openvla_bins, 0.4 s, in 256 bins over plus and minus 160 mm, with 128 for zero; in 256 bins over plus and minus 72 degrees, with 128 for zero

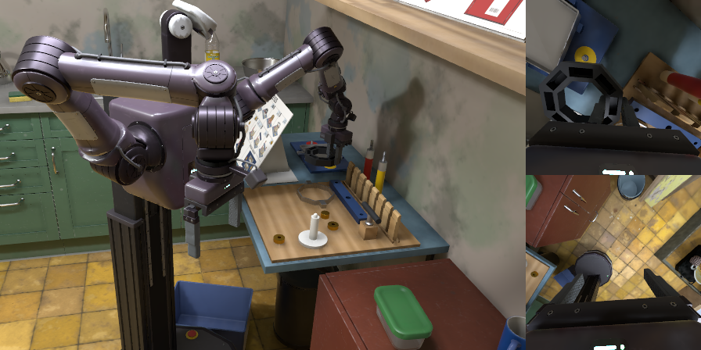R -86 107 889, -5 89 46, -53 37 -77, 110. L 255 -56 1786, -5 89 45, 65 37 -66, 26. Base. Camera 842, 5 -89 -46

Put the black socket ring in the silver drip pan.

128 128 128 128 128 128 255 141 94 209 129 109 118 34 128 128 128
